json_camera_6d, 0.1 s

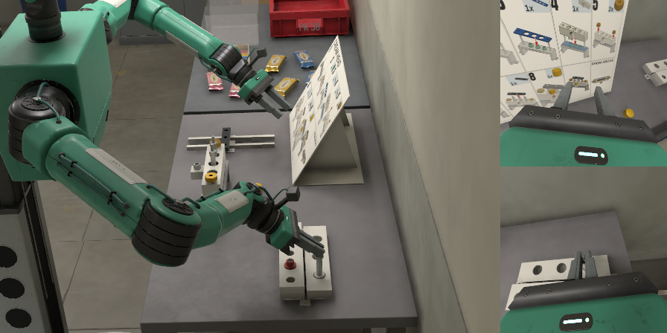R 150 183 1843, 80 51 33, 4 51 -86, 7. L 88 -157 2308, 75 67 -2, -44 47 -76, 44. Base. Camera 1195, -5 -86 -51
{"right": {"position": [0.150, 0.183, 1.843], "rotation": [0.605, -0.699, -0.382, 0.040, 0.506, -0.862], "gripper": 0.007}, "left": {"position": [0.088, -0.157, 2.308], "rotation": [0.498, -0.579, -0.645, -0.442, 0.470, -0.764], "gripper": 0.044}, "base": [0.000, 0.000, 0.000]}

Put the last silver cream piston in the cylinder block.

{"right": {"position": [0.146, 0.160, 1.835], "rotation": [0.604, -0.705, -0.373, 0.057, 0.505, -0.861], "gripper": 0.000}, "left": {"position": [0.088, -0.157, 2.308], "rotation": [0.498, -0.579, -0.645, -0.442, 0.470, -0.764], "gripper": 0.044}, "base": [0.000, 0.000, 0.000]}
